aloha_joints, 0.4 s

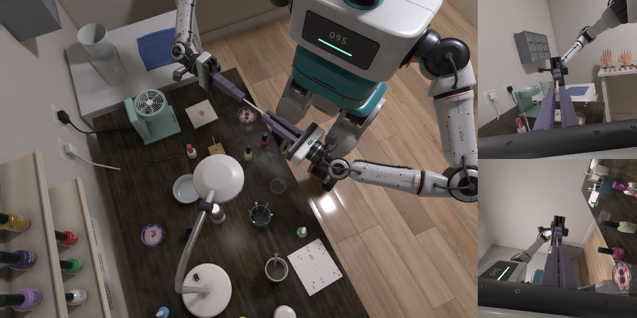R joints 61 88 -94 113 -1 61 -35, 329 -184 216, 6 100 -5, 5 -5 -100, 1. L joints 53 46 -87 114 -3 27 -125, 335 -74 209, -6 -100 5, -100 5 -6, 10. Torso joints 325. Base. Camera 755 174 994, -30 -27 -91, -61 79 -4
[0.929, 0.809, -1.515, 1.986, -0.059, 0.472, -2.179, 0.08, 1.063, 1.528, -1.635, 1.966, -0.011, 1.057, -0.618, 0.01, 0.325, 0.000, 0.000, 0.000]

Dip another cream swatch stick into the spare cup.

[0.930, 0.810, -1.515, 1.988, -0.058, 0.472, -2.177, 0.21, 1.065, 1.530, -1.635, 1.968, -0.016, 1.053, -0.616, 0.00, 0.325, 0.000, 0.000, 0.000]
